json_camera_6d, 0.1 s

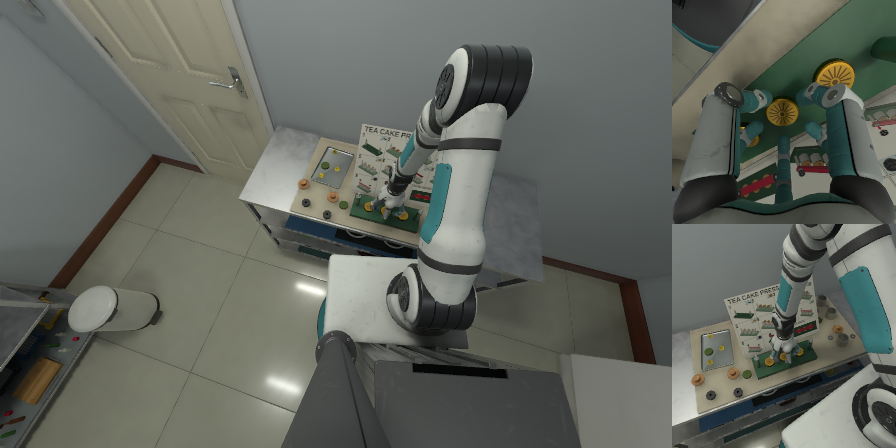R 217 -67 964, 0 40 92, 30 -87 38, 57, tips 0 -36 146, 35 -12 146, 21 29 146, -22 29 147, -35 -11 146. Base. Camera 919, 0 -40 -92
{"arm": {"position": [0.217, -0.067, 0.964], "rotation": [-0.953, -0.278, 0.124, 0.304, -0.873, 0.382], "gripper": 0.057, "thumb": [0.000, -0.036, 0.146], "index": [0.035, -0.012, 0.146], "middle": [0.021, 0.029, 0.146], "ring": [-0.022, 0.029, 0.147], "little": [-0.035, -0.011, 0.146]}, "base": [0.000, 0.000, 0.000]}

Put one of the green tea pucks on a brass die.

{"arm": {"position": [0.206, -0.092, 0.931], "rotation": [-0.956, -0.266, 0.120, 0.292, -0.876, 0.384], "gripper": 0.051, "thumb": [0.000, -0.032, 0.145], "index": [0.030, -0.010, 0.145], "middle": [0.018, 0.025, 0.145], "ring": [-0.018, 0.025, 0.145], "little": [-0.029, -0.009, 0.145]}, "base": [0.000, 0.000, 0.000]}
